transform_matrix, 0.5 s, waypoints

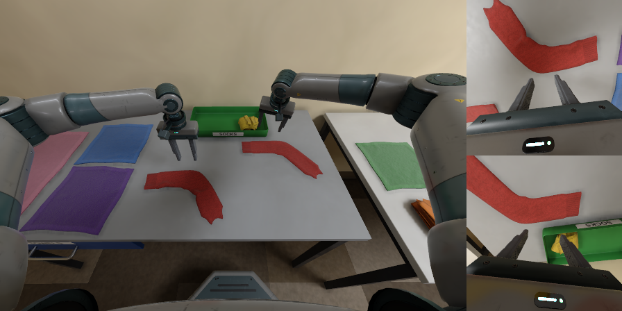R 756 -171 915, 34 -1 -94, 26 96 8, 85. L 581 187 900, 0 0 -100, 0 100 0, 55. Base. Head 0 49. Camera 135 1 1422, 66 0 -75, 0 -100 0
right matrix: -0.904 0.263 0.337 0.756 0.275 0.961 -0.013 -0.171 -0.328 0.081 -0.941 0.915; gripper: 0.085
left matrix: -1.000 -0.003 -0.002 0.581 -0.003 1.000 -0.002 0.187 0.002 -0.002 -1.000 0.900; gripper: 0.055
base: 0.000 0.000 0.000
head: -0.001 0.851

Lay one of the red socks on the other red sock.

right matrix: -0.854 0.468 0.227 0.680 0.474 0.880 -0.028 -0.249 -0.213 0.084 -0.973 0.899; gripper: 0.076
left matrix: -1.000 -0.012 0.003 0.634 -0.012 1.000 -0.003 0.098 -0.003 -0.003 -1.000 0.887; gripper: 0.051
